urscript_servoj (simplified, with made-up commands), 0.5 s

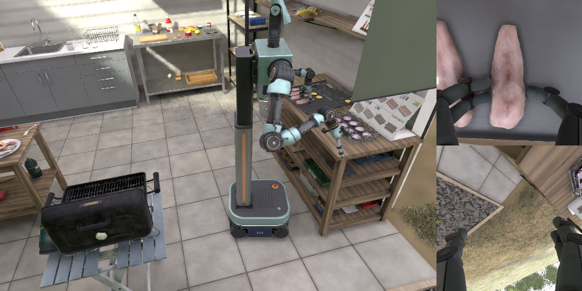R joints -19 33 136 19 -78 -33, 429 -298 961, 57 0 -82, 46 83 32, 126, tips 0 -75 146, 12 74 147, -12 74 147. L joints -1 44 81 45 -83 106, 404 516 808, 0 0 -100, 37 -93 0, 48, tips 0 33 131, 12 -32 131, -12 -32 131. Torso joints 784. Base. Camera -155 -1542 1870, -7 81 -58, 100 4 -6
right: servoj([-0.3368, 0.5686, 2.3763, 0.3279, -1.3596, -0.5679])
right: rq_move(0)
right: set_thumb([0.000, -0.075, 0.146])
right: set_index([0.012, 0.074, 0.147])
right: set_middle([-0.012, 0.074, 0.147])
left: servoj([-0.0161, 0.7723, 1.4205, 0.7791, -1.4456, 1.8464])
left: rq_move(157)
left: set_thumb([0.000, 0.033, 0.131])
left: set_index([0.012, -0.032, 0.131])
left: set_middle([-0.012, -0.032, 0.131])
set_torso([0.784])
set_base([0.000, 0.000, 0.0000])

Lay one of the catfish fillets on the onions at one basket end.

right: servoj([-0.3364, 0.5673, 2.3765, 0.3272, -1.3604, -0.5690])
left: servoj([0.0019, 0.7595, 1.3895, 0.7664, -1.4388, 1.8268])
left: rq_move(170)
left: set_thumb([0.000, 0.030, 0.129])
left: set_index([0.012, -0.028, 0.131])
left: set_middle([-0.012, -0.028, 0.131])
